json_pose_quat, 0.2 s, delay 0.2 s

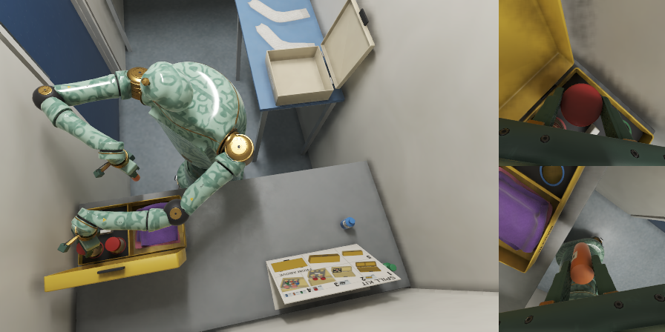R 369 -91 184, 0 0 -100, 2 -100 0, 31. L 692 -43 128, 49 -11 -87, -24 -97 -1, 55. Base. Camera 468 471 1304, -34 -16 -93, -58 81 7
{"right": {"position": [0.369, -0.091, 0.184], "rotation": [0.002, -1.000, -0.008, -0.002], "gripper": 0.031}, "left": {"position": [0.692, -0.043, 0.128], "rotation": [0.026, 0.958, -0.119, 0.258], "gripper": 0.055}, "base": [0.000, 0.000, 0.000]}

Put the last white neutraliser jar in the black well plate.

{"right": {"position": [0.369, -0.091, 0.185], "gripper": 0.000}, "left": {"position": [0.692, -0.045, 0.123], "gripper": 0.045}}
